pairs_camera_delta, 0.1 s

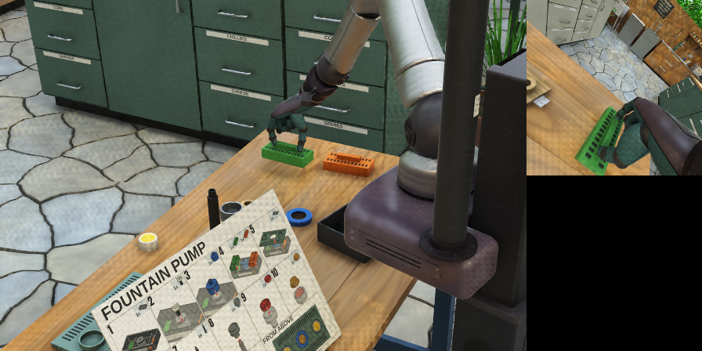R 59 -78 1979, 4 86 50, -90 -18 39, 35, tips 21 13 124, 14 81 125, 6 45 63, -9 35 65, -19 36 59. Base. Camera 1017, -4 -86 -50

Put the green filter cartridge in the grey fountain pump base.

position x=-1 y=-7 z=-5 grip=-15 thumb thumb_x=+1 thumb_y=+39 thumb_z=-11 index index_x=+6 index_y=-38 index_z=-11 middle middle_x=+0 middle_y=+0 middle_z=+0 ring ring_x=+0 ring_y=-1 ring_z=+0 little little_x=+1 little_y=+0 little_z=+0
